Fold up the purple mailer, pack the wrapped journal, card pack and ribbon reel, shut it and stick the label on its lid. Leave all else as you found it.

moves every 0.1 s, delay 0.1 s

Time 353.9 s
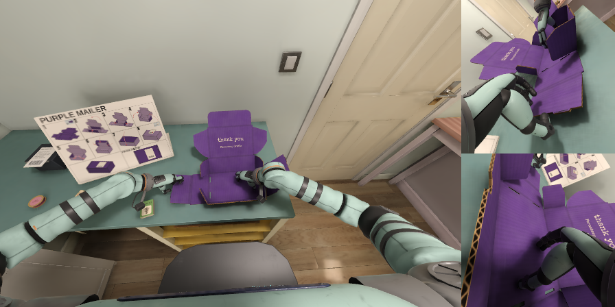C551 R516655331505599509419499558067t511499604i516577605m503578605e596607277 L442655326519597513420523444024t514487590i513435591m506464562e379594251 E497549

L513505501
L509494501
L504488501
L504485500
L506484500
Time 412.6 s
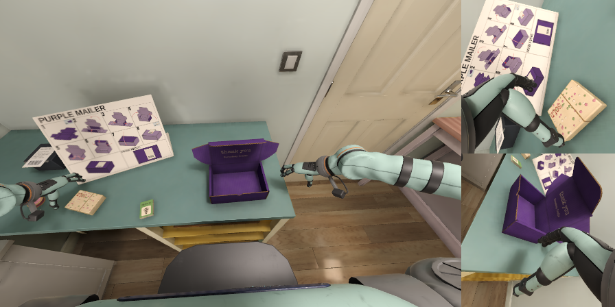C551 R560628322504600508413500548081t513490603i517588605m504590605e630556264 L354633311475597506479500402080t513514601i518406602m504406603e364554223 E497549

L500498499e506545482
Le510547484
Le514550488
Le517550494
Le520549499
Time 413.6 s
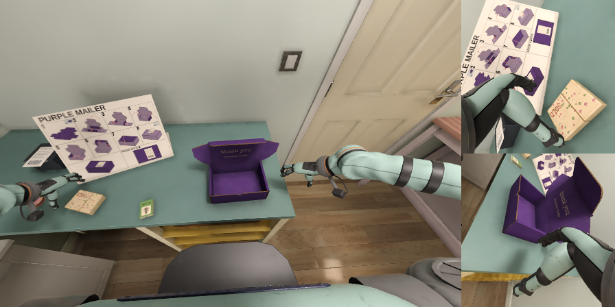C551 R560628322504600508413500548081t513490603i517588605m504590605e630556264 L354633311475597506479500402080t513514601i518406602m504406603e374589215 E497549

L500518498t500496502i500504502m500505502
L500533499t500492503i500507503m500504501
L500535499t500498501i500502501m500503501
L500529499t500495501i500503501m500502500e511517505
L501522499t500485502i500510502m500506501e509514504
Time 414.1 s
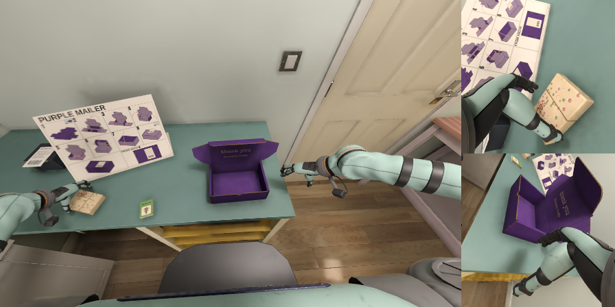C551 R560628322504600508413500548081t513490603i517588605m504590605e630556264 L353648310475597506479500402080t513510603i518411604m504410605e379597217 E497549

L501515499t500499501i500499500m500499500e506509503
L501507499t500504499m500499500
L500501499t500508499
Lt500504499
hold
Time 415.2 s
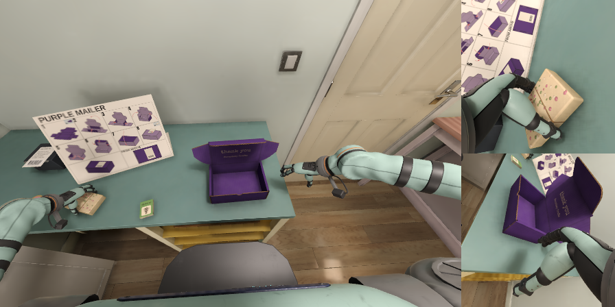C551 R560628322504600508413500548081t513490603i517588605m504590605e630556264 L353653310475597506479500402076t513505604i518415605m504417605e381599218 E497549

Lt500496501i500504501m500501500
Lt500488502i500505501m500503500
Lt500480502i500508502m500504500
Li500510502m500506500
Lt500482501i500512501m500507500
hold
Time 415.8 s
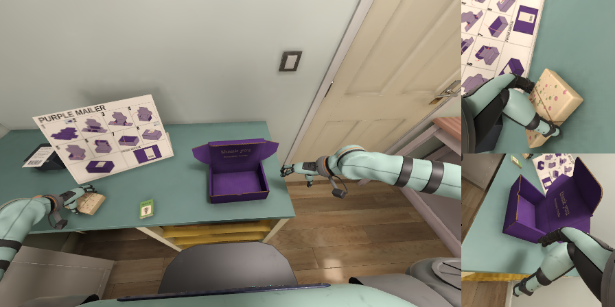C551 R560628322504600508413500548081t513490603i517588605m504590605e630556264 L353653310475597506479500402072t513503605i518418605m504418605e381599218 E497549

hold
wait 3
L501492499
L501485499
L500475499
L500463500
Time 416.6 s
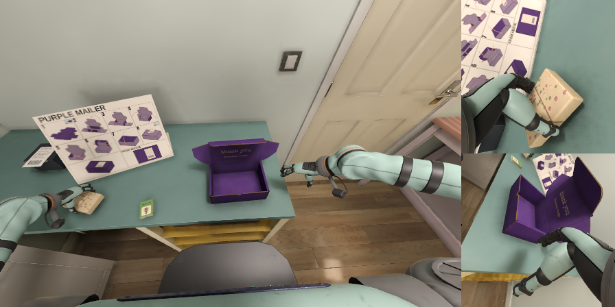C551 R560628322504600508413500548081t513490603i517588605m504590605e630556264 L353647310475597506479500402072t513503605i518418605m504418605e379596217 E497549

L503451500500501500500
L509445500500502500500e485473495
L528456500499507500500e490480496
L548472501500512500500
L558486502500515500500
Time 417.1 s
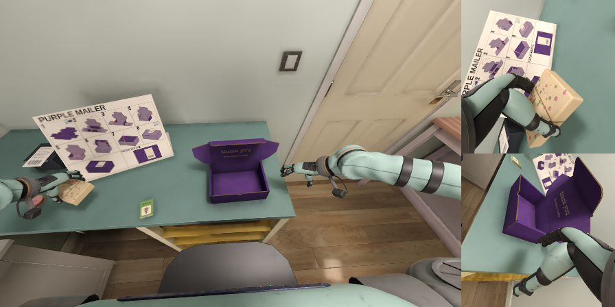C551 R560628322504600508413500548081t513490603i517588605m504590605e630556264 L365625311475596508469500405072t513503605i518418605m504418605e373585214 E497549

L562494503500516499500
L563497503500516499500e501505509
L562498502500516499500e502508513
L562498502500516499500e501508518
L562497503500516499500e501509523
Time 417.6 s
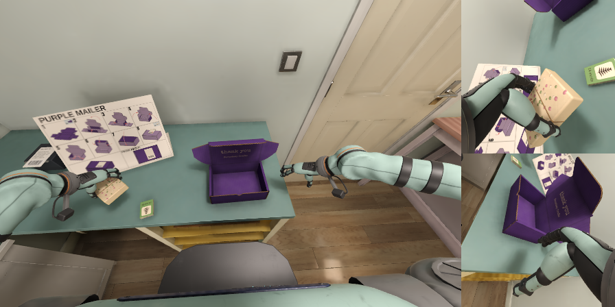C551 R560628322504600508413500548081t513490603i517588605m504590605e630556264 L399623313478596515442499418072t513503605i518418605m504418605e373587220 E497549

L563497503500516499500e503511528
L563497503500516499500e506513532
L563497502500516499500e509516536
L562497502500516499500e513517539
L562497503500516499500e518518542
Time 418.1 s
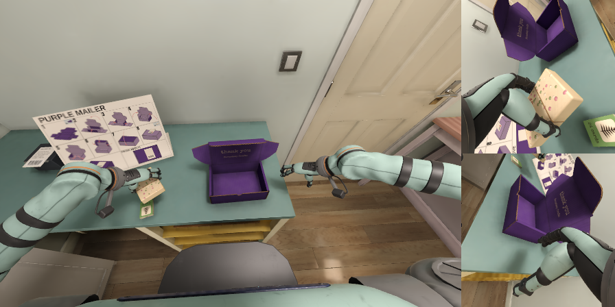C551 R560628322504600508413500548081t513490603i517588605m504590605e630556264 L433623315483597520421499439072t513503605i518418605m504418605e377595238 E497549

L563496503500517499500e523518545
L563497502500517499500e527518545
L563497502500516499500e532516545
L563497503500516499500e536513544
L562497503500516499500e539510541
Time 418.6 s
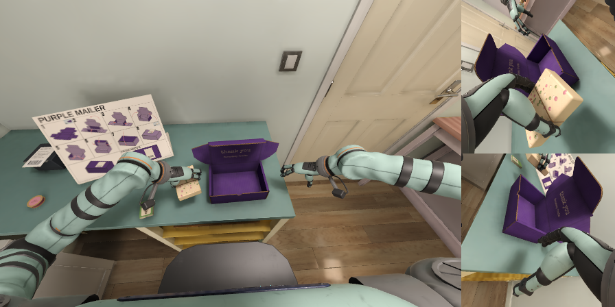C551 R560628322504600508413500549081t513490603i517588605m504590605e630556264 L467622317490597524406499465072t513503605i518418605m504418605e393604263 E497549

L562497503500516499500e543508539
L560500505500516499500e544506535
L547512516501513499500
L531521525501509499500
L515515517t502482501
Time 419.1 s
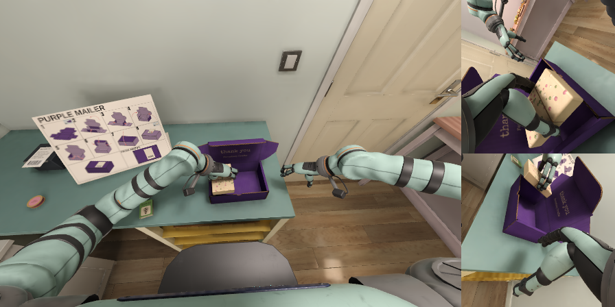C551 R560628322504600508413500549081t513490603i517588605m504590605e629556264 L494627324496597525401499489072t513503605i518418605m504418605e413607278 E497549

L505504505
R498498498
hold
hold
hold
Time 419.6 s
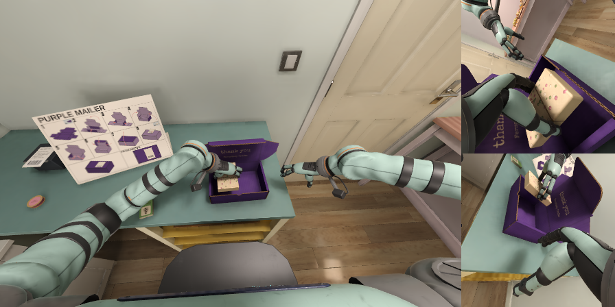C551 R560628322504600508413500548081t513490603i517588605m504590605e630556264 L496629326497597526401500490072t514503605i518418605m504418605e415607279 E497549

L498515504500501500500t499483501i499510502
L497532509
L497538508
L498537505
L499528501e507510488
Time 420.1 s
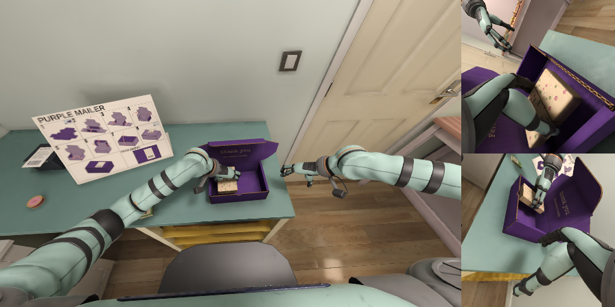C551 R560628322504600508413500548081t513490603i517588605m504590605e630556264 L496645330497597525400500491072t513503605i517417605m504418605e417611274 E497549

L499518499
L500511498
L500508498
L499503499
hold
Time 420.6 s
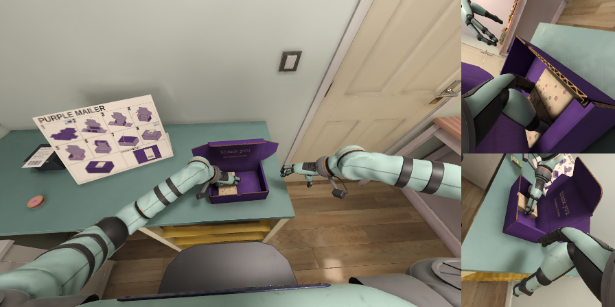C551 R560628322504600508413500548081t513490603i517588605m504590605e630556264 L496652330497597525400500491072t513503604i517417605m504418605e418614271 E497549

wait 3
L498499500
hold
L498499499
hold
hold
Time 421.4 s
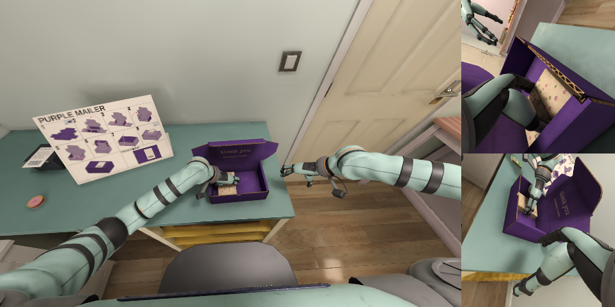C551 R560628322504600508413500548081t513490603i517588605m504590605e630556264 L495652330497597525400500491075t513504604i517416605m503417605e418614271 E497549

Lt499484501
Lt500493501i500505501m500503500
Lt500501500i500499500m500499500
hold
Lt500501500i500498500m500498500
Lt500501500i500498500m500498500
Lt500503500i500497500m500496500
Lt500506499i500496499m500494500
Li500496499
Lt500502499
hold
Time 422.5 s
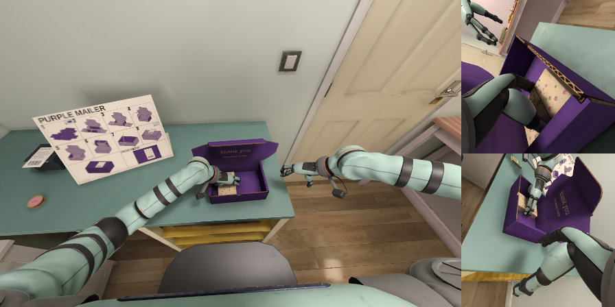C551 R560628322504600508413500548081t513490603i517588605m504590605e630556264 L495652330497597525400500491080t513511603i517410604m503410605e418614271 E497549

hold
Li501499500
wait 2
L499496499i500502500
L499492499i500502501
L499483499
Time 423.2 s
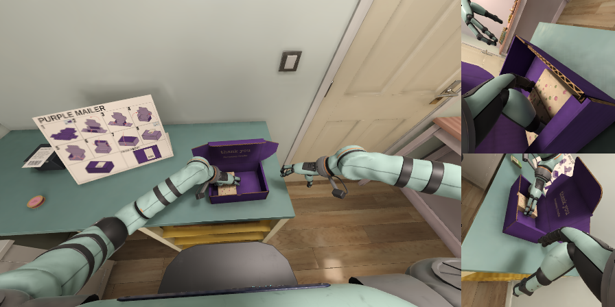C551 R560628322504600508413500548081t513490603i517588605m504590605e630556264 L495651330497597525400500491080t513510603i518410604m503410605e418614272 E497549

L499474499
L500467497
L500462495
L499464493
L499470494e498493509
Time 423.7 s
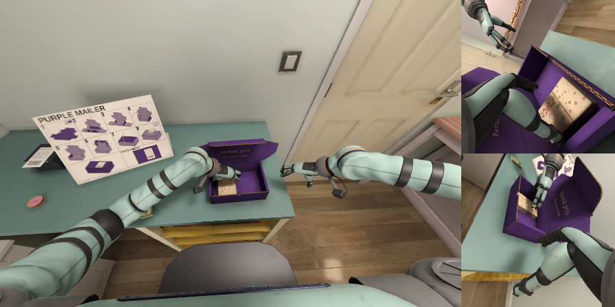C551 R560628322504600508413500548081t513490603i517588605m504590605e630556264 L495635328497597526400500491080t513510603i518411604m503410605e415608277 E497549

L499481496e500496505
L500492498
hold
hold
hold
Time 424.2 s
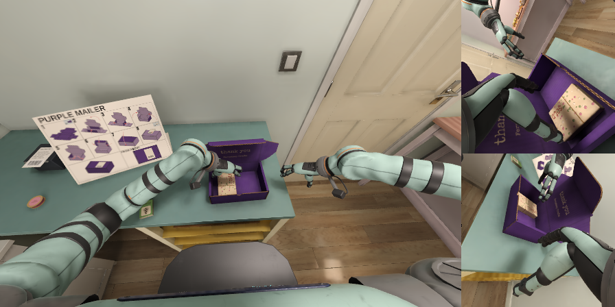C551 R560628322504600508413500548081t513490603i517588605m504590605e630556264 L495629327497597525400500491080t513510603i518411604m503410605e415607279 E497549

R496498499t500501501i500499500m500499500 L495499499500498500500t500498501m500501500
R480498498t499510502i500495501m500494500 L473498498500488499500t500492501i499505501m500505500
R462499497i500495500m500489500 L449497497500477499500
R454498496t500508501i501498500m500495500 L438496497500472499500t500494501m500505500e464504466
R457497496i501502499m500495500 L436497498500472499500i500503500m500501500e469503465
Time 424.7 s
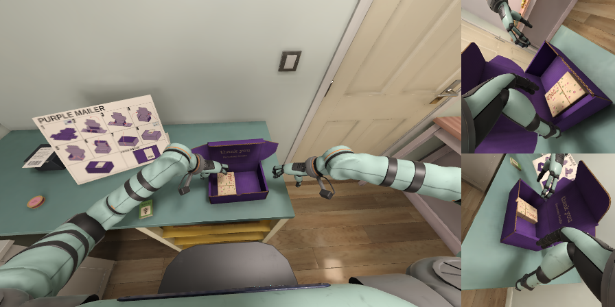C551 R546628321504600508413500548069t513499605i517579607m504581605e625565271 L477628327492597524407501462075t513503604i517416605m503415605e403608268 E497549

R474498497i501503498m500497500 L437497498500472500500t500495501i500504501m500502500e471499466
R492499499t500499500i500505498m499500500 L439497498499471500500t499500500i500502500m500503500e474496467
R500499499t500508500i500502499m500498500 L440496498499471500500t500497500i500501500m500502500e477495468
Rt500501500i500506498m500499500 L439496497500471500500t500494500i500503500m500502500e480494469
Ri500503498 L438497498500471500500t500502500i501500500e483494471
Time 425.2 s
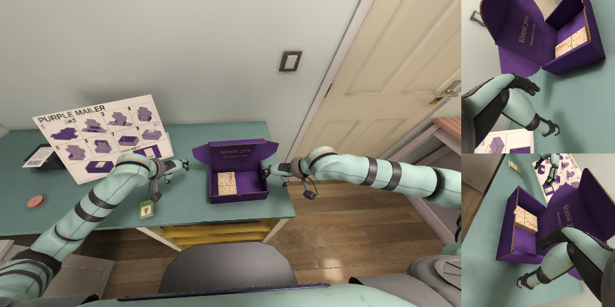C551 R540628321504600508413500548063t513503605i518579607m503579605e623569275 L443627326483597515441502420068t513499605i517419606m503417605e388606250 E497549

Ri500504498 L437497499500471500500e486494474
L437497499499471500500i500499500m500501500e489494477
Ri500503498 L437497498499471500500
Ri500503498 L437497498500471501500
Rt500503500i500505499m500498500 L442498498500473501500
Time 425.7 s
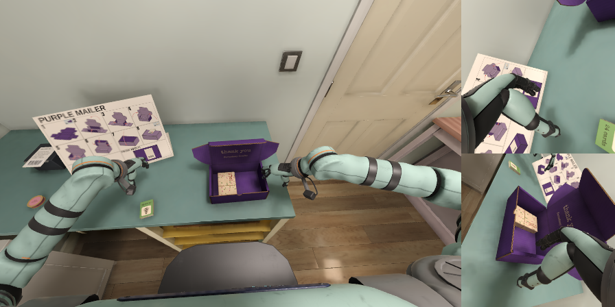C551 R540628321504600508413500548066t513501605i517579607m503579605e623569275 L408626325479598503491501400071t512503605i518419606m503419605e382602237 E497549

Rt500514500i500498500m500495500 L464498498499483501500
Rt500499500i500503498m500501500
Rm500502500
Ri500501498
Ri500498500 L500498499501500500500
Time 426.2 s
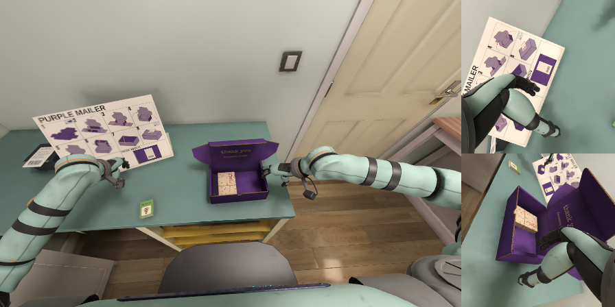C551 R540628321504600508413500548066t513501605i517581605m503579605e623569275 L399626324478598499506500400071t512503605i518419606m503419605e381601236 E497549

hold
L500499499 B500503500
B499512500
B497524501
B496535501
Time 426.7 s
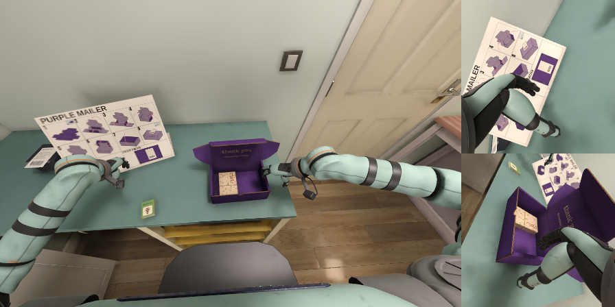C551 R539629321504600508413499548066t513500605i517579606m503579605e620569275 L397625324477597500506501400071t512503605i518419606m503419605e378601235 E497549

B495545501
B494554501
B493559502
B493561502
B493561501
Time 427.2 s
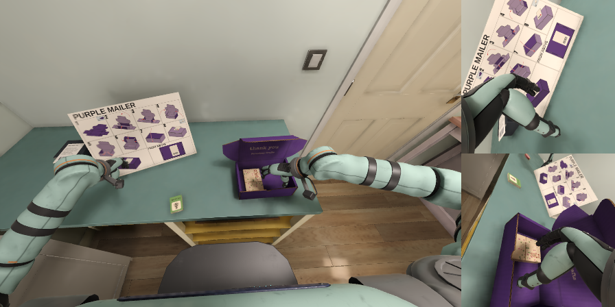C551 R540628321504600508413500548066t513500605i517579606m503579605e624569275 L399626325478598500506501400071t512503605i518419606m503419605e382601236 E497549

B493559501
B494553502
B495546502
B496536501
B497525500
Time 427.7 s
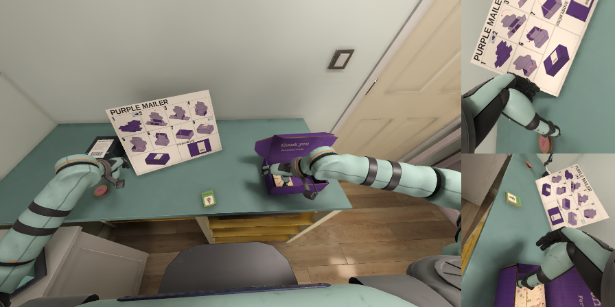C551 R541628321505600508413500548066t513500605i517579606m503579605e626569275 L400626325479598500506501400071t512503605i518419606m503419605e384602236 E497549

B499512500
hold
hold
hold
hold
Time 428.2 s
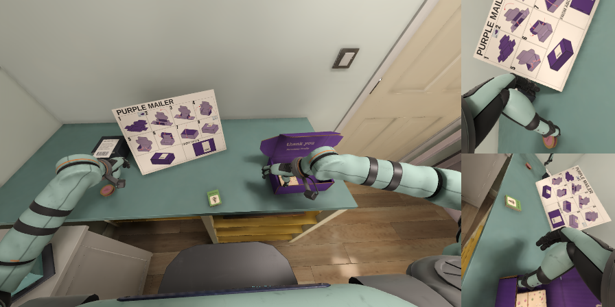C551 R540628321504600508413500549066t513500605i517579606m503579605e622569275 L399625325478597500506501400071t512503605i518419606m503419605e380602236 E497549

hold
hold
hold
hold
hold
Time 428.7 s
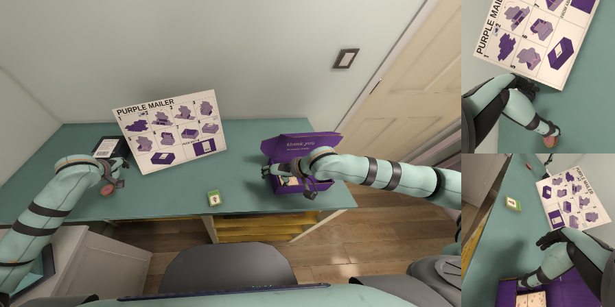C551 R540628321504600508413500548066t513500605i517579606m503579605e623569275 L399626325478598500506501400071t512503605i518419606m503419605e382601236 E497549

R497499499500499500500 L498499499500498500500
R478501496502491500500 L479504498500491500500
R458503494503483500500 L460510498500482499500
R449504494503480499500 L452513498500478499500
R448504493503479500500 L451512498500478500500
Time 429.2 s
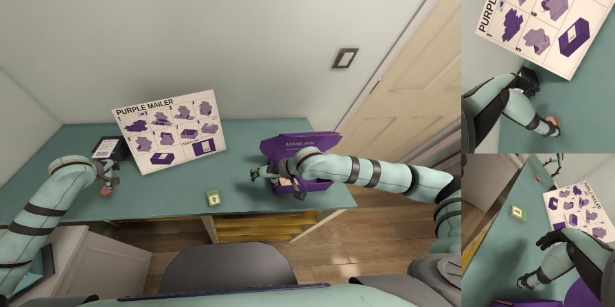C551 R525630319503599512404500529066t513500605i517579606m503579605e614576285 L384630324480598495529501404071t512503605i518419606m503419605e381602234 E497549

R449503493503479500500 L452511497500478500500
R450503493504479500500 L456510497500479500500
R451504493504479500500 L473505497500487501500
R451504492503479500500 L492500498
R451504492503479500500
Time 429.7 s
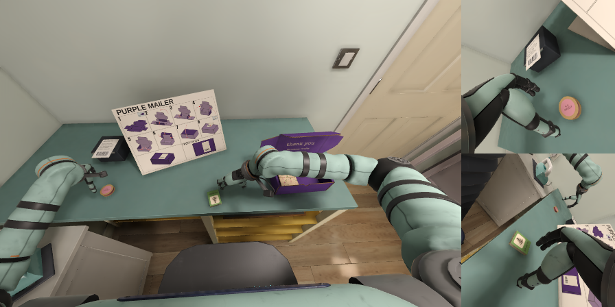C551 R496633316498598518401500488066t513500605i517579606m503579605e591583300 L367635323483598489554500416071t512503605i518419606m503419605e382603234 E497549

R454503493503481501500 L501498499
R472501496502489501500 L501498499500500500500
L501498499
R502498499
hold
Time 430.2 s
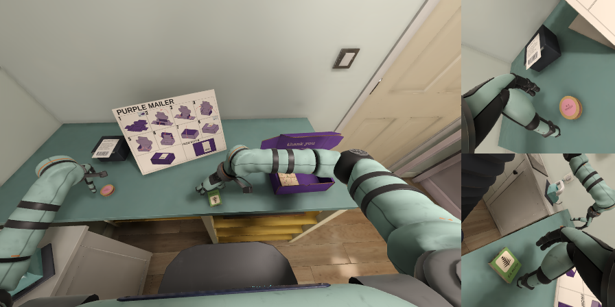C551 R483634314494598520405500470066t513500605i517579606m503579605e579584305 L367635323483598489554500416071t512503605i518419606m503419605e383603235 E497549

R502499499500500500500
hold
hold
L501498499
R501498499 L502498499
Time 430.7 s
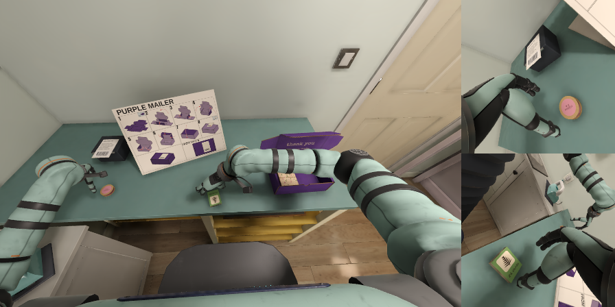C551 R483634314494598520405500470066t513500605i517579606m503579605e579584305 L367635323483598489554500416071t512503605i518419606m503419605e383603235 E497549

hold
hold
hold
R500518502
R499537504
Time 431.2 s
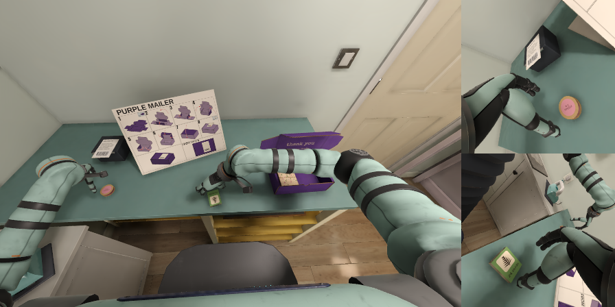C551 R483638315494598520405500470066t513500605i517579606m503579605e579586304 L367635323483598489554500416071t512503605i518419606m503419605e383603235 E497549

R500537503
R501529500
R501522499
R501515499
R501507499
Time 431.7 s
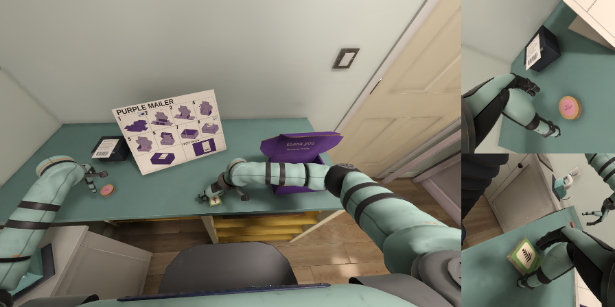C551 R483654316494598520405500470066t513500605i517579606m503579605e576594300 L367635323483598489554500416071t512503605i518419606m503419605e383603235 E497549

hold
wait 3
Rt500501500i500499500m500497500
Rt500503500i500497500m500495500
Rm500495500
Rt500503500i500497500m500495500
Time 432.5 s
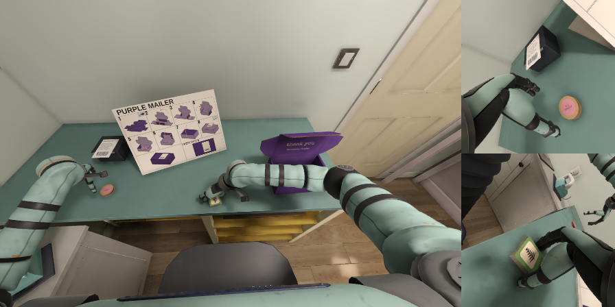C551 R483654316494598520405500470062t513502605i517577606m503576605e576594300 L367635323483598489554500416071t512503605i518419606m503419605e383603235 E497549

Rt500503500i500497500m500495500
Rt500503500m500495500
Rt500503500i501497500m500495500
Rt500503500i501497500m500495500
Rt500503500m500495500
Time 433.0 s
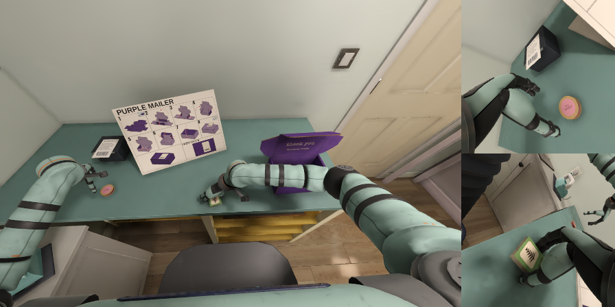C551 R483654316494598520405500470053t513506605i518573606m504569605e576594300 L367635323483598489554500416071t512503605i518419606m503419605e383603235 E497549

Rt500503500i500496500m500495500
Rt500504500m500498500
Rt500499500i500496500m500501500
Ri500496500m500501500
Ri500496500
Ri500495500
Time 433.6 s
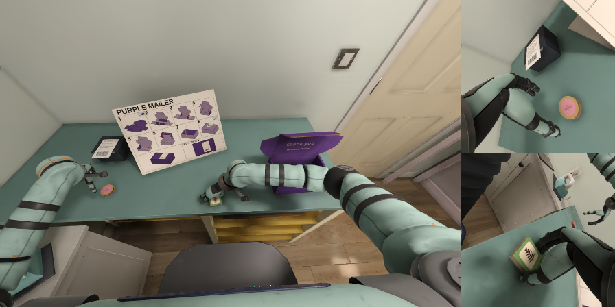C551 R483654316494598520405500470049t513506605i518568606m503567606e576594300 L367635323483598489554500416071t512503605i518419606m503419605e383603235 E497549

Ri500495500
Ri500495500
Ri500497500
Rt500505499i500497499m500498499
Rt500510500i500495499m500496499
Rt500513499i500492498m500496499
hold
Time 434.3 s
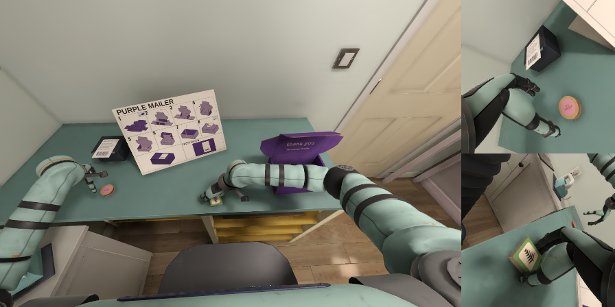C551 R483654316494598520405500470045t513507605i518565605m503565605e576594300 L367635323483598489554500416071t512503605i518419606m503419605e383603235 E497549

Rt501513499i500490498m500495499
hold
hold
Ri499491499
hold
hold
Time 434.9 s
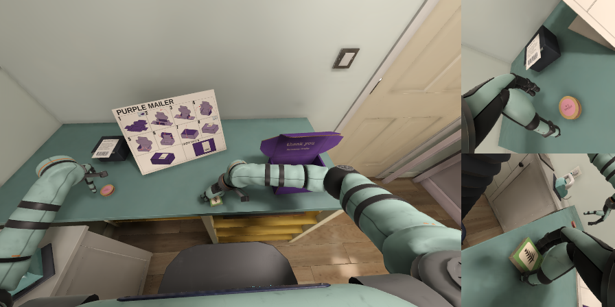C551 R483654316494598520405500470044t513508605i518564605m503564605e576594300 L367635323483598489554500416071t512503605i518419606m503419605e383603235 E497549

hold
hold
R501493499 L501517502
R501486499 L501535505500501500500
R501475499 L502535503
R501463500e505485508 L502529500
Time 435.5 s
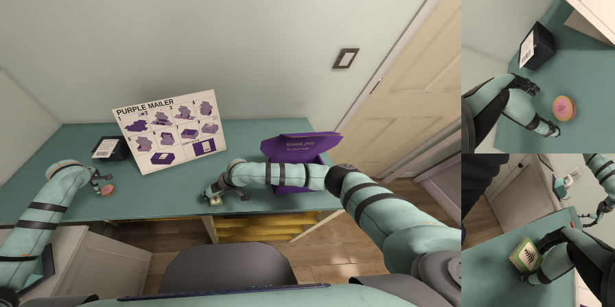C551 R483650316494598520405500470044t513508605i517564605m503564605e577591302 L367645324483598488554500416071t512503605i518419606m503419605e385606235 E497549

R501444499e506474513 L501521499
R501433498e505463518 L501514499
R501455498e503473512 L501507499
R500484499e500491504 L501501499
Re499499501
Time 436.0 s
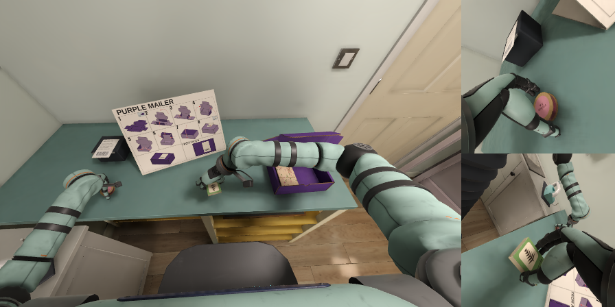C551 R483626316494598520405500470044t513508605i517564605m503564605e579579307 L367654325483598489554500416071t512503605i518419606m503419605e387607235 E497549

hold
hold
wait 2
L501497499
hold
L501498499
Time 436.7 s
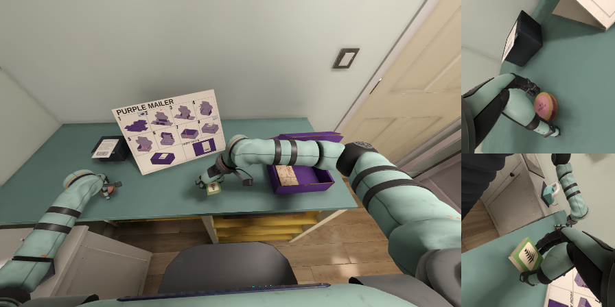C551 R483625316494598520405500470044t513508605i517564605m503564605e579579307 L367654324483598489554500416071t512503605i517419606m503419605e387607235 E497549

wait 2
Lt500496500i500504500m500505500
hold
Lt500496500m500505500
Lt500496500i500503500m500505500
Lt500496500i500504500m500505500
Lm500505500
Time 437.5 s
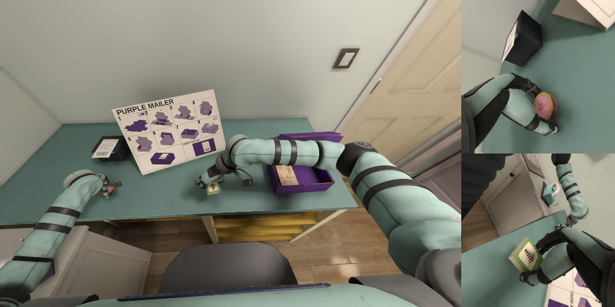C551 R483625316494598520405500470044t513508605i517564605m503564605e579579307 L367654324483598489554500416060t512498605i517424606m504425605e387607235 E497549

Lt500496500i500503500m500505500
Li500504500m500505500
Lt500496500m500505500
Lt500497500i500504500m500505500
Lt500496500i500504500m500505500
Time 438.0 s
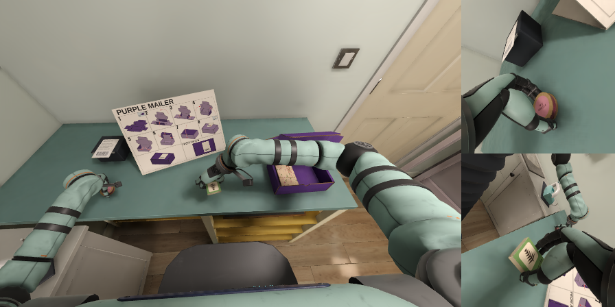C551 R483625316494598520405500470044t513508605i517564605m503564605e579579307 L367654324483598489554500416049t512493605i517429606m504433605e387607235 E497549

Lt500496500i500504500m500505500
Lt500501500i500504500m500499500
Li500505500
Li501505500
Lt500497500i500501500m500502500
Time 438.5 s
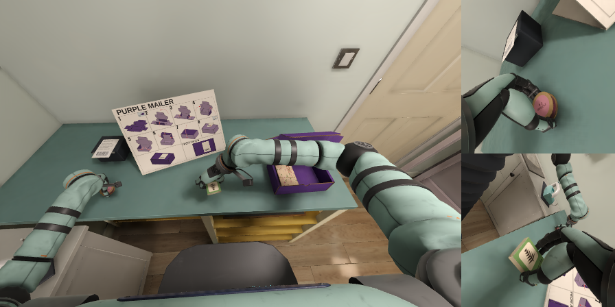C551 R483625316494598520405500470044t513508605i517564605m503564605e579579307 L367654324483598489554500416046t513493605i517435606m504434605e387607235 E497549

Lt501491499i500503499m500504499
Lt501486499i500506499m500506499
Li500507499
Lt500488498i500510498m500506499
hold
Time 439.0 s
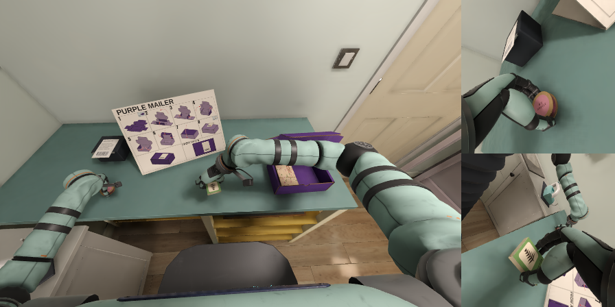C551 R483625316494598520405500470044t513508605i517564605m503564605e579579307 L367654324483598489554500416040t513489604i518435605m503436605e387607235 E497549

hold
Lt501487499
hold
hold
hold
hold
